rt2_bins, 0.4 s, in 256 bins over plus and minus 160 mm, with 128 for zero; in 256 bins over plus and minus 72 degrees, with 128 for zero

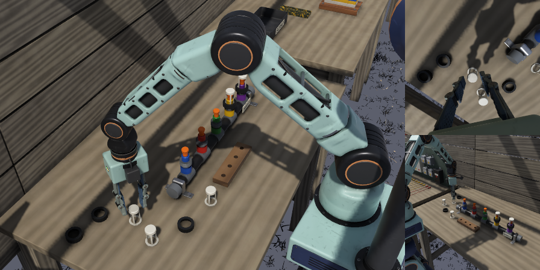R 524 192 73, 0 0 -100, -48 -88 0, 44. Base. Camera -74 765 1004, 41 -63 -65, -84 -54 -1

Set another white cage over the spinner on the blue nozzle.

0 128 128 121 128 128 128 174 128 128 128
